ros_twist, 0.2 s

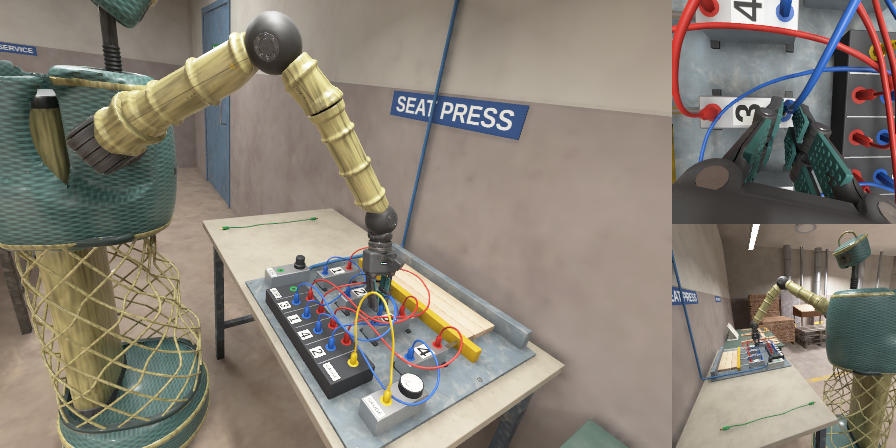R 760 -539 119, 1 -29 -96, -100 0 -1, 14. Base. Camera 369 -1215 649, 31 87 -38, 95 -29 12

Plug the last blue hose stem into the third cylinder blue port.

twist: {linear: {x: -0.005, y: 0.051, z: -0.054}, angular: {x: -0.06, y: 0.01, z: 0.00}}
gripper: {position: 0.000}
cmd_vel: {linear: {x: 0.000, y: 0.000}, angular: {z: 0.00}}
